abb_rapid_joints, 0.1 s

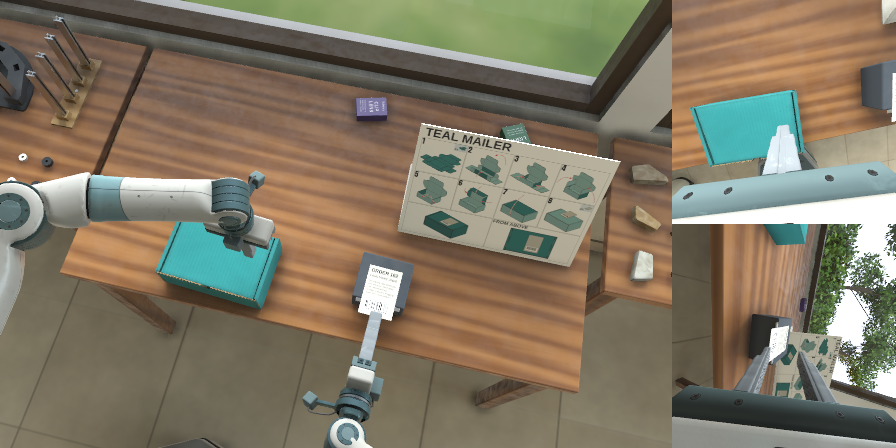R joints 63 54 -90 119 -7 -50 -3, 707 -204 120, 90 26 -35, 34 10 94, 50. L joints 101 20 -110 77 104 -77 68, 702 104 153, 0 0 -100, 24 -97 0, 0. Torso joints 681. Base. Camera 442 -279 1368, 31 20 -93, 52 -85 0
T_ROB_R: MoveAbsJ [62.9,53.6,-89.6,119.2,-7.0,-50.4,-3.1], vmax, fine, tool0;
T_ROB_R: g_MoveTo 49.7;
T_ROB_L: MoveAbsJ [100.8,19.7,-109.7,77.2,103.9,-76.7,68.3], vmax, fine, tool0;
T_ROB_L: g_MoveTo 0.0;
Set_torso [681.2];
Set_base [0.0,0.0,0.0];

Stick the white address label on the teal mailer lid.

T_ROB_R: MoveAbsJ [60.3,52.1,-89.0,116.1,-10.5,-49.0,-1.8], vmax, fine, tool0;
T_ROB_L: MoveAbsJ [100.8,19.7,-109.7,77.3,103.8,-76.7,68.3], vmax, fine, tool0;
Set_base [-0.1,-0.1,0.0];
